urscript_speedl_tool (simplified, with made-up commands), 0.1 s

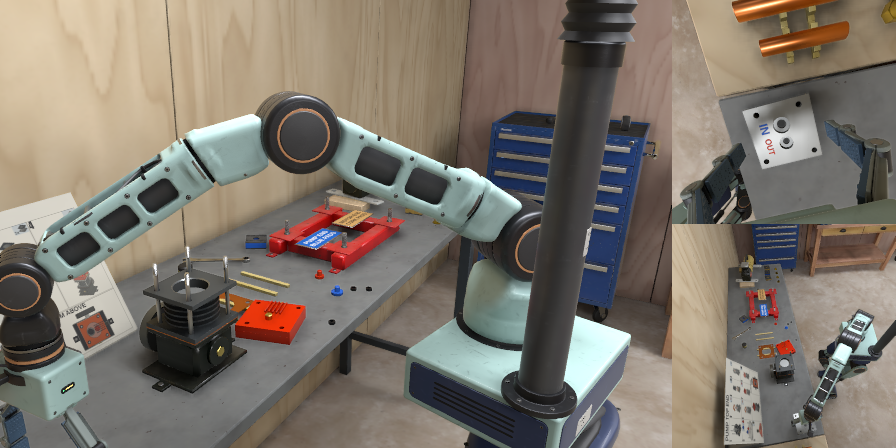R -349 566 593, -1 100 0, -90 -1 44, 127. Base. Camera 605, 1 34 94, 100 -2 0

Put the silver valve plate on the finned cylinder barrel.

speedl(in_tool([-0.009, -0.002, 0.060, 0.00, 0.00, 0.00]), a=5)
rq_move(20)
set_base([0.000, 0.000, 0.00])
